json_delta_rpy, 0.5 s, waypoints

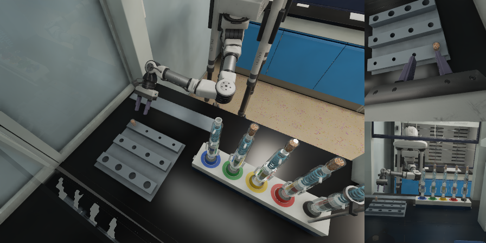R 786 -247 128, 71 1 -71, 1 -100 -1, 46. Base. Camera 1169 265 862, -47 -32 -82, -51 86 -4

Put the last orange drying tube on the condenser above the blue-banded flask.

{"arm": {"position": {"x": 12.7, "y": -33.9, "z": -27.0}, "rotation": {"roll": -0.3, "pitch": -0.2, "yaw": 0.0}}, "base": {"forward": -0.2, "left": 0.1, "turn_left": 0.0}}
